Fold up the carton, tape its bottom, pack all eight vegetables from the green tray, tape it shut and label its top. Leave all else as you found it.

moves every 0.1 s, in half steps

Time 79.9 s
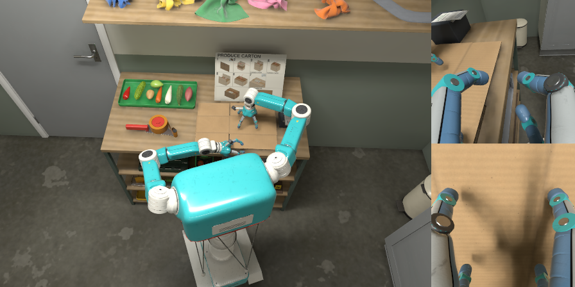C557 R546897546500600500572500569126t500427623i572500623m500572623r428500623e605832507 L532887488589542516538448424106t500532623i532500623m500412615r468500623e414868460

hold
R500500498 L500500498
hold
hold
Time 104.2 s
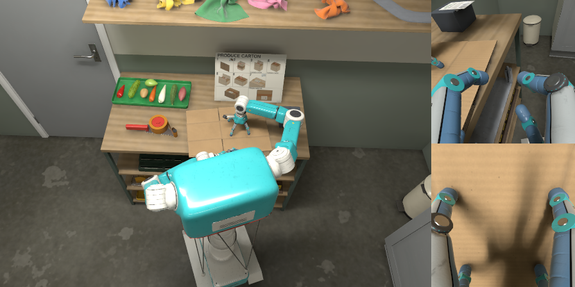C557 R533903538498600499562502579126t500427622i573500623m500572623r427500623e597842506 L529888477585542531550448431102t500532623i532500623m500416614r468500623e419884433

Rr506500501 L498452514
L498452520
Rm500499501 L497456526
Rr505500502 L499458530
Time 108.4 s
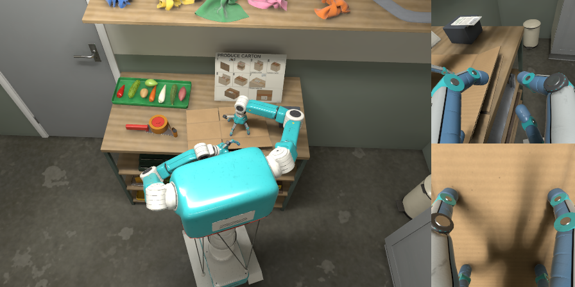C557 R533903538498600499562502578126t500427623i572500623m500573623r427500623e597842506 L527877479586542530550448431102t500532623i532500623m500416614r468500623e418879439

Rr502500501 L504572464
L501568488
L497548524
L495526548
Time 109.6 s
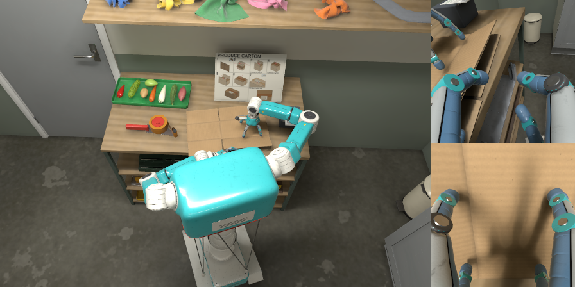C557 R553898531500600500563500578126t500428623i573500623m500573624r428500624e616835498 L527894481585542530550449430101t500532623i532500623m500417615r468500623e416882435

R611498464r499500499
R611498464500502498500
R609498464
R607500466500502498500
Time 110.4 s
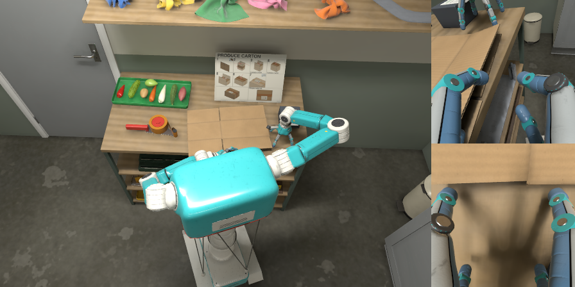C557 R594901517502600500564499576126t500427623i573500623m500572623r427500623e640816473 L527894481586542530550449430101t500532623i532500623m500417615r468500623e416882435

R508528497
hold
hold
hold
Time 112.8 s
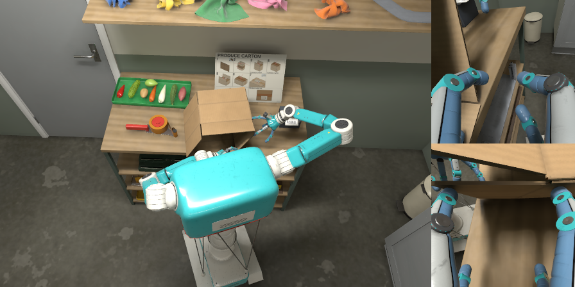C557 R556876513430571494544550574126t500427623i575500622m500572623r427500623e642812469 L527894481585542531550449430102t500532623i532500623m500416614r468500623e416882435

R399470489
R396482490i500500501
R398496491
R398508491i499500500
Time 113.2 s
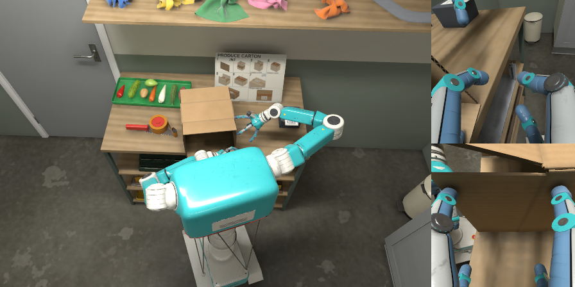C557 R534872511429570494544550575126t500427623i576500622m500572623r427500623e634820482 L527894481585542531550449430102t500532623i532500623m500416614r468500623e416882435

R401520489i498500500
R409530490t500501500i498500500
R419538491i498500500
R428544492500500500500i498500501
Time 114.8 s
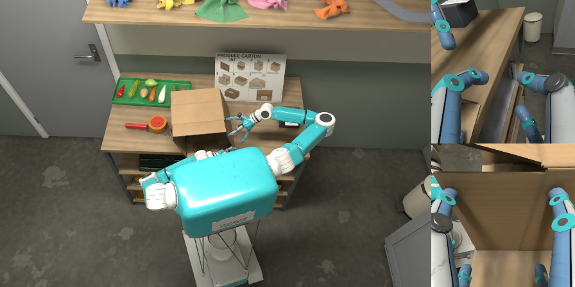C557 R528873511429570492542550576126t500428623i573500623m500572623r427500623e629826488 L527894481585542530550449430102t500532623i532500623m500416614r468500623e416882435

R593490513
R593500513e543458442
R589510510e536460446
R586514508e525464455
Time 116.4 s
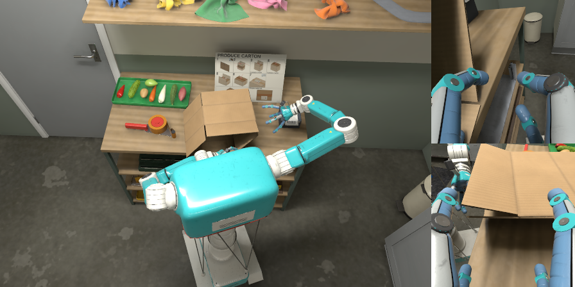C557 R570857517414550489526562574126t500427623i572500623m500572623r427500623e642800463 L527894481585542530550449430102t500532623i532500623m500416614r468500623e416882435

hold
hold
hold
hold
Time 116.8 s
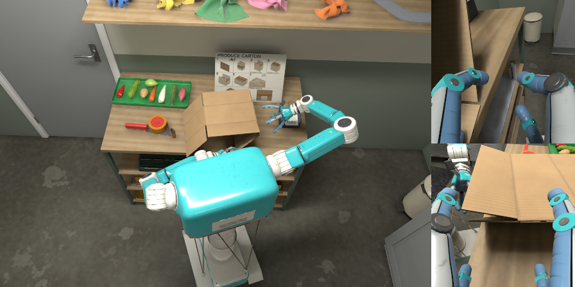C557 R570857517414550489526562574126t500427623i572500623m500572623r427500623e642800462 L527894481585542530550449430102t500532623i532500623m500416614r468500623e416882435

hold
hold
L487492472t500512500i512500500m500542509r488500500
L466480448t500520500i520500500m500545508r480500500
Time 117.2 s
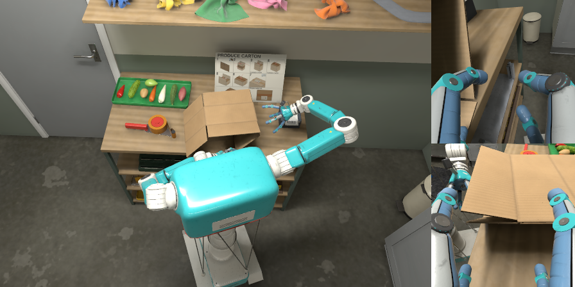C557 R570857517414550489526562574126t500427623i572500623m500572623r427500623e642800462 L525893478585542530550448430091t500537623i536500623m500433621r464500623e415882434

L432476446t500527500i527500500m500526507r473500500
L404482457t500528500i529500500m500491502r471500500
R500498500 L389488465t500521500i524500499m500475500r476500499
R502502502 L381490468500502498500
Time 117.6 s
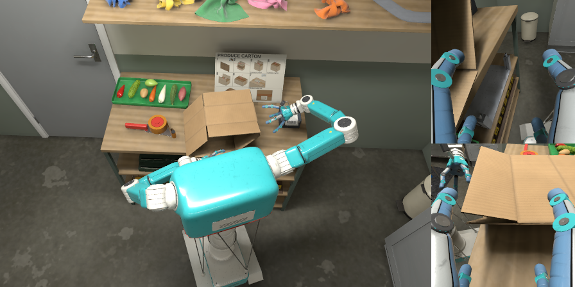C557 R570857517414550489526562574126t500427623i572500623m500572623r427500623e642800463 L503890469586542530550447431121t500569624i568500624m500434624r432500624e396879423

R510516517 L379488470499506494500t500506499i507500499r493500499
R517532530 L385486471497508492500m500496499e383372471
R516534532 L404488479497506492500e409370486
R513526526 L425490487497504494500t500501500e442412477
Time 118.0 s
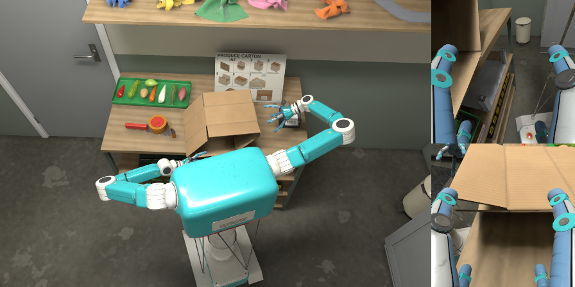C557 R573863523414549489526562574126t500427623i572500623m500572623r427500623e642808466 L481888464589538525544444430126t500572623i573500623m500427623r427500623e373855416

R510520519 L437494487497502494500e470470448
R510520519 L437492485497504492500e482504426
R513528526 L425490489497506492500e488514414
R516538532 L415486502497506490500e492510427
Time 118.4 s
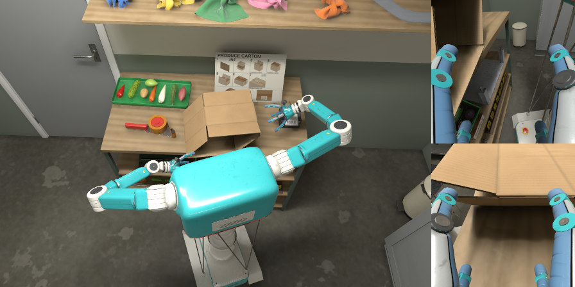C557 R575869528414550489526562574126t500427623i572500623m500572623r427500623e642815469 L465886462591534522539440431126t500573623i573500623m500427623r427500623e367852401

R512542521 L432486535495506487500
R503542506 L458486568497506488500
R491544487e500512502 L476486588497506490500
R483544470 L483488597497506492500
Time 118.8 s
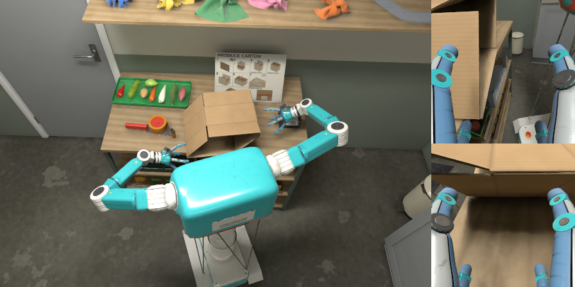C557 R575879528414549489526562574126t500427623i572500623m500572623r427500623e641822472 L456884477595527517531435431126t500573623i573500623m500427623r427500623e370857404

R480542462 L485488599497504492500
R478542459 L485488597495504491500
R478542459 L485488597497504492500
R480540464 L486490591497504494500
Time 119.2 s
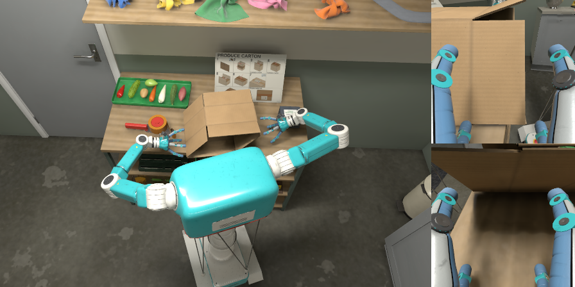C557 R571888520414549490526562574126t500427623i572500623m500572623r427500623e642824470 L453882499597521513524431431126t500573623i573500623m500427623r427500623e378860421

R487524476 L492492555498502496500
L498496518
hold
L500498498
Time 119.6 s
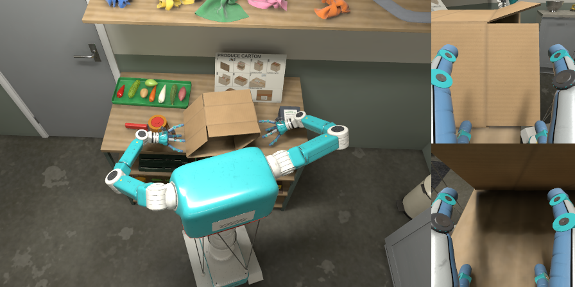C557 R569890518414549490526562574126t500427623i572500623m500572623r427500623e642825469 L452881503597520512523431431126t500573623i573500623m500427623r427500623e382861428

hold
hold
R475490489497500524500 L524500499501500492500
R448482482495498544500 L546500499502500482500e524526505
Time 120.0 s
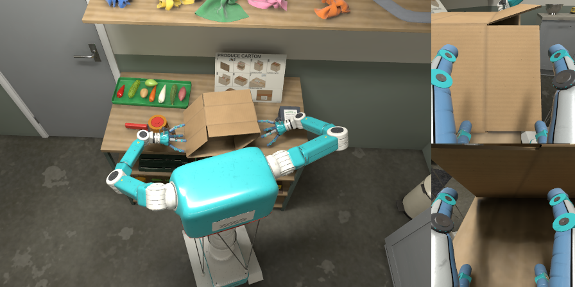C557 R565889516409539489519565573126t500427623i572500623m500572623r427500623e642827469 L456882503598516512520430431126t500573623i573500623m500427623r427500623e383862428

R439476485495500544500 L542500501502498482500
R435466491496500534500e493560493 L518498500502498486500
R409454486496500532500e484572498 L488498497501500488500
R383446483496500534500e473578507 L471500493501500488500
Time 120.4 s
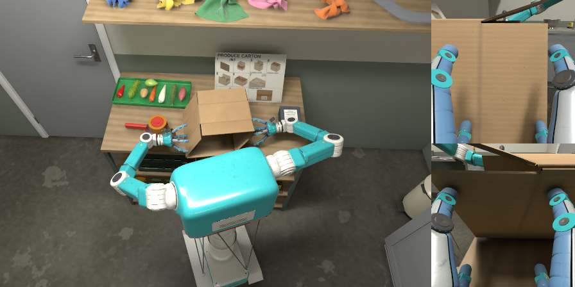C557 R548881514402513488500570571126t500427623i572500623m500572623r427500623e640841469 L458881503599506513513429431126t500573623i573500623m500427623r427500623e386866428

R375456484497500528500 L468498494503500488500
R387472485498500522500i501500500e456576517 L474500495503500490500
R427484488e467556508
R471492493500500504500e486524502
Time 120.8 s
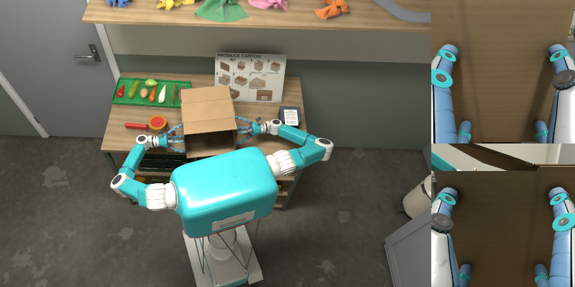C557 R528876512401500488492571570126t500427623i574500623m500573623r427500623e632856472 L453882503599500513509429430126t500573623i573500623m500427623r427500623e386868426

R493498495e496504504
R496496498i499500500r501500500 L504494498
R498484498498498500500 L504484498498502500500
R498468498494498499500 L506468499494502499500
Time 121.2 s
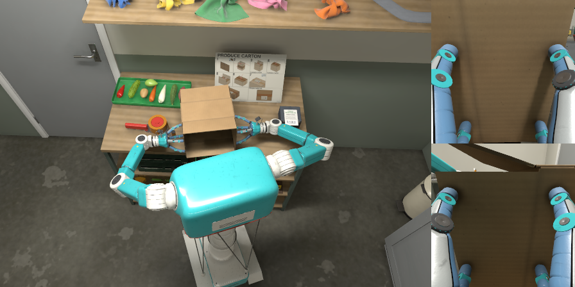C557 R528874512401500488492572569126t500427623i574500623m500574623r427500623e632856472 L453880503599500513509428431126t500573623i573500623m500427623r427500623e386868426

R502448502486498500500i498500500 L508446501486500496500m500501501
R503428508476496499500i498500501 L510426501476500495500r500500501
R506408519464494496500i498500501 L514406504464498494500i499500501
R507394529456492495500m500497501 L515392508457496493500m500503501
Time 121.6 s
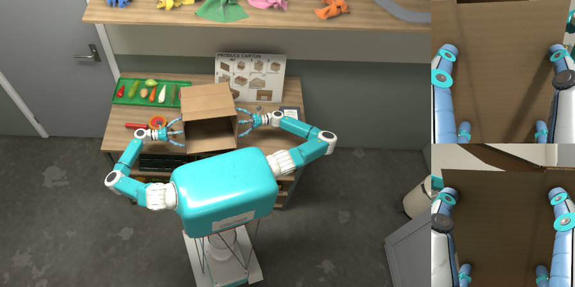C557 R529858515401500486493585552126t500427623i573500623m500575622r428500623e634846475 L454864504599500515508415448126t500573623i573500623m500425623r427500623e381861426

R510388539449492492500i498500501m500496501e497418540 L519384512449494490500e472432519
R510390549441490491500m500496502e489420541 L522384519441492487500m500504501e475424523
R509400559435488491500m500495502 L521394525437492485500r501500500e483426528
R506412567433488488500 L521406531435492485500
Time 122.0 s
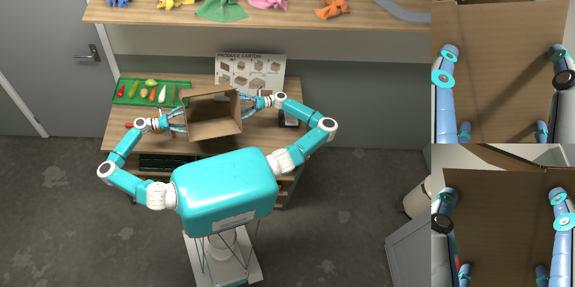C557 R531837527402500480498600510126t500427623i573500623m500575622r428500623e632830484 L457842509598500521502401490126t500573623i573500623m500426622r427500623e375846430

R504434573433486486500i497500501 L520424536434490482500m500504502
R502454575433486484500m500495502 L520444538434488480500r501500500
R498478574435488485500m500494502 L518468540438490481500
R494498572441488485500i497500502m500494503 L513488542442490481500m500505502
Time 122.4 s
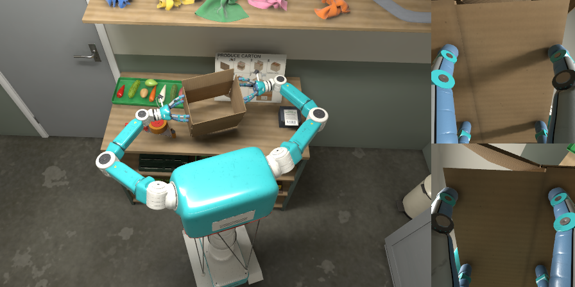C557 R531830544404500472511592463126t500427623i573500623m500574622r428500623e621826496 L460833517596501528490408537126t500573623i573500623m500426623r427500623e376835436

R493516566447490486500 L514506540448490482500
R491526557453490487500m500494503 L512518534454490483500
R493530543461492488500i496500501 L511522525464492484500m500505502r502500500
R492528533471494491500i496500501m500493502 L512522517473494487500
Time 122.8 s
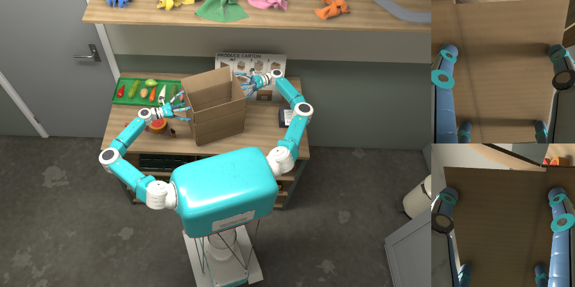C557 R531837556406501466523574437126t500427623i573500623m500574623r428500623e605828505 L461838524594500534477426563126t500573623i573500623m500426623r428500623e379834440

R494522519482496496500 L511520511485496492500i498500500
R497516508 L510514503494498495500
R498514500 L510514499498498498500m500506502
R498514496m500493503 L510514499i498500501r500500501
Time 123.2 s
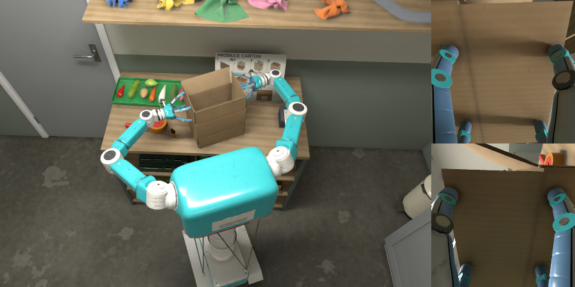C557 R531841558407501464526571434126t500427623i572500623m500574622r428500623e599830508 L462842525593501536475429566126t500573623i572500623m500427623r428500623e380836441

R496510496 L508510499
Rm500492503 L506504501r499500500
hold
Rm500491504
R493498495500500498500m500491504 L506498499500500502500
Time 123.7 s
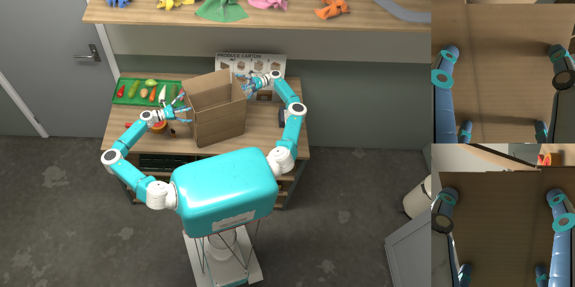C557 R531842558407501464526571434126t500427623i571500624m500574622r428500623e598831508 L462843525593501536475430566126t500573623i572500623m500428623r427500623e380837441

R479500492507500477500i499500501m500490504 L512488501491502523500
R464502484517502456500 L518480504483502546500e503366525
R460500481523502442500 L528480505477500560500m500502501
R464502480523502436500t500501500i499500500 L540488506477500564500
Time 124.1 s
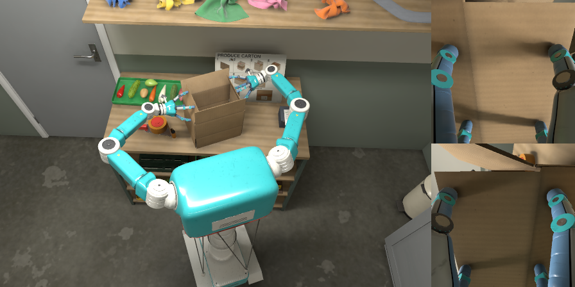C557 R526844556411531466546567442126t500426623i572500624m500572624r426500623e600821508 L463842526589532533496433574126t500573623i573500623m500429623r427500623e381813445

R466506484526502434500 L541500511474500566500
R466512484526500434500t500502501i499500500m500492502 L539504512474500566500r501500501
R467516486526502434500r501500501e462422502 L539508510474500566500m500503502
R469518486525502436500r501500501 L539514508474500566500
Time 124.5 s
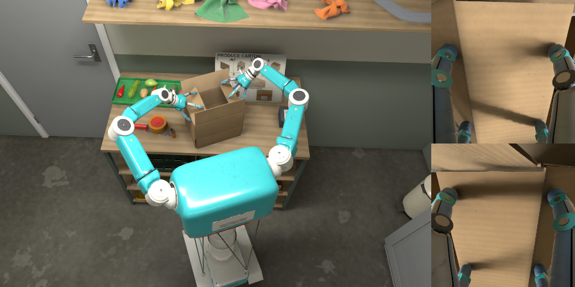C557 R521846554434570474572550451126t500427623i572500623m500572624r427500623e595804509 L468844528567570525521450584126t500573623i574500623m500427623r427500623e401787454

R473520487525502436500 L535518508476500566500
R479526490525502440500 L529522507477502562500i496500502
R498540498522502446500 L512534499480500554500m500506502
R520554502519502454500m500493502 L491548491483500546500t500499500i495500502m500507502
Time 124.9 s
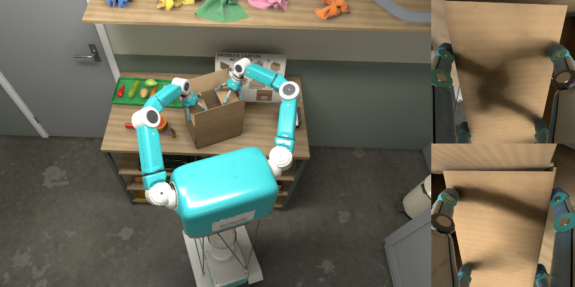C557 R517852553472595489588521458126t500428623i573500623m500572623r427500623e583794509 L471849529528596509538480590126t500573623i575500622m500425623r427500623e427781461

R552552488517502458500i499500500m500495502 L466550480485500543500i495500502r502500500
R575536474514502461500i501500500m500504499r503500501 L449538474488500539500t500498501i499500500m500501500e534496502
R576518484514500465500m500506498 L445518472488500537500i502500500m500497499e526492499
R564506505512500469500m500506498r504500501 L447508474488500533500t500497502i502500499m500496499e518496500
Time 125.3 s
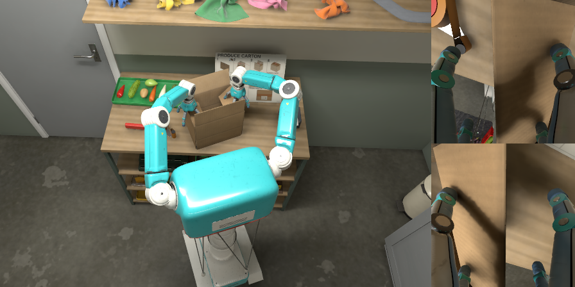C557 R531861550504600501591497459126t500426623i573500623m500569624r425500623e585790508 L461859524496600498541503591126t500575622i571500624m500431624r426500622e435782463

R549502516509500477500 L454502483491500523500t500496502m500497499r504500502
R536500516506500487500t500503501r505500502 L463502486494500513500t500495502
R523496509 L479498490497500508500r505500502
Rm500501500r505500502 L491496493t500495502i501500500
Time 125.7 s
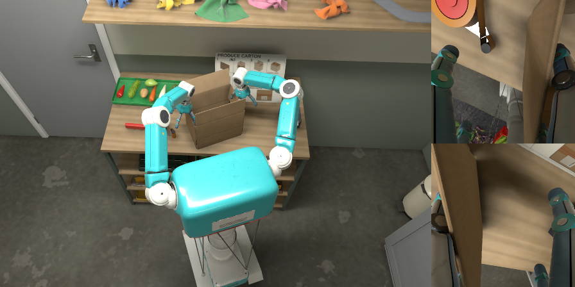C557 R538862553515599506590489459126t500426623i573500623m500572623r426500623e585789507 L453860521484599494540512591126t500574623i572500623m500428624r425500622e435781462

R504496500500500498500 Lr506500503
Rt500504501r505500502 Lt500495501r506500502
hold
hold
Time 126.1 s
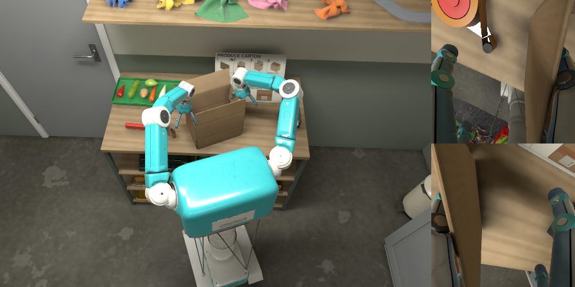C557 R538862553516599506590488459126t500426623i573500623m500573623r426500623e585789507 L453859521484598493540513591126t500573623i573500623m500428623r426500623e436781462

R475484487496500514500r506500502 L529482509506498487500r506500503
R446472478491500527500t500504502 L558466523511498473500
R442454475489500529500 L558446521512500469500
R458438481489500525500t500499500 L543428515511500475500t500500501r503500501
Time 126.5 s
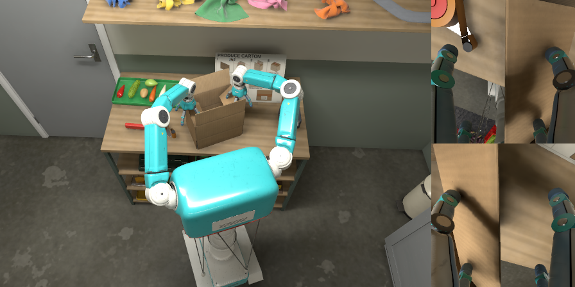C557 R530857549502600501591498459126t500430624i573500623m500573623r430500624e586789507 L462853525499600499541502591126t500569624i573500623m500428623r431500625e434780462

R473422489494500517500t500498499r501500501 L527414507508500485500t500503500r499500499
R487414494499500510500t500497499r497500499 L518404502505500493500t500503499r496500498
R492406499507500507500r496500499e502460480 L522396499506500499500
R490400503517500508500 L533390496510500503500
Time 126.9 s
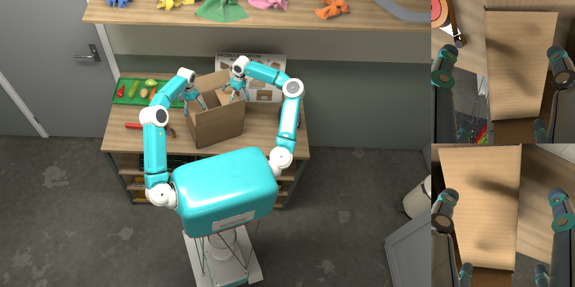C557 R525840549493600500591507459126t500427623i573500623m500573623r429500624e586783504 L468834526506600504541494591126t500572623i573500623m500428623r429500624e435774458

R485394508529502509500r498500499 L545388493513500508500t500501500e549460473
R480392514537502512500 L551388490517500510500e559460473
R472396519543502513500 L557404480517500510500e552460466
R463406524545502513500 L560428465517498510500
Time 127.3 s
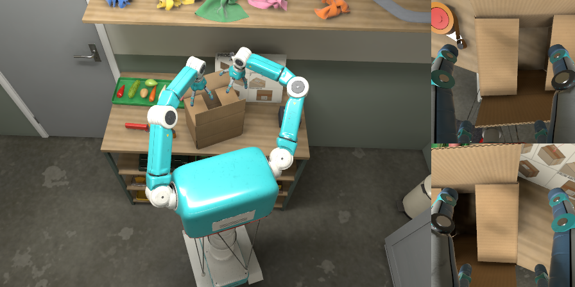C557 R521818553485595526589525462126t500427623i573500623m500573623r428500623e588774499 L478811525499599515541486590126t500573623i573500623m500428623r428500623e446765452

R447432538545502513500 L563470441517498510500
R432460553545502515500 L566510419517500510500
R420482563545502515500 L567534405517500510500
R416494569545502513500 L566542401517500510500
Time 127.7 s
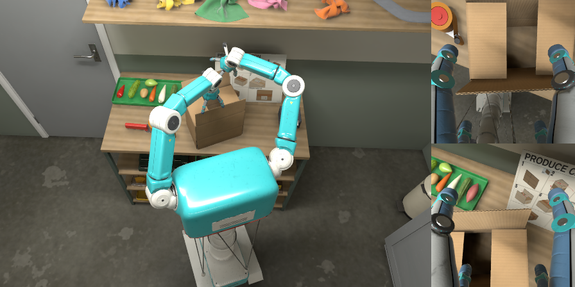C557 R509808563477582552585543470126t500427623i573500623m500573623r427500623e581771499 L490810512492596526542479588126t500573623i573500623m500428623r428500623e451752438

R416500569545502513500 L566546401517500510500e524470448
R420500563541500513500 L559544406515498508500e515486474
R447502540527500509500 L537526442e507496491
L512508479502500502500e504500500
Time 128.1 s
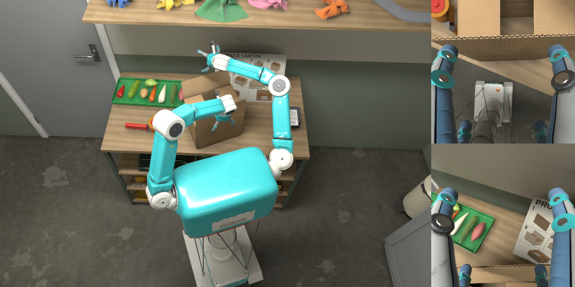C557 R491808578471560575581557485126t500427623i573500623m500573623r427500623e568775502 L502820492486591538543471586126t500573623i573500623m500428623r428500623e456747430

R502498502
hold
hold
Le482510520
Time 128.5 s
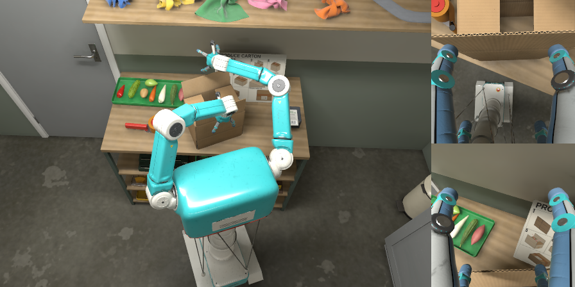C557 R491808579471559576580558486126t500427623i573500623m500573623r427500623e568775502 L503820491485591538543471585126t500573623i573500623m500428623r428500623e456748430

Le465520540
Le460526550
L498498502e462532550
L498498500500498500500e464538548
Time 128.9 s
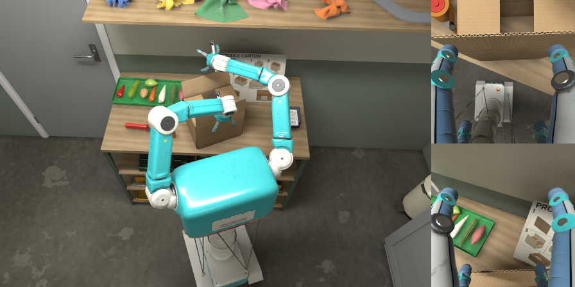C557 R491808579471559576580558486126t500427623i573500623m500573623r427500623e568775502 L503820491486591538544472585126t500573623i573500623m500428623r428500623e448753440

R500498498 Le468542549
R496514514500498500500 L508512499500496500500e488534539
R490538533500494500500 L518534498500494500500e515524524
R490554531498494498500 L518548500
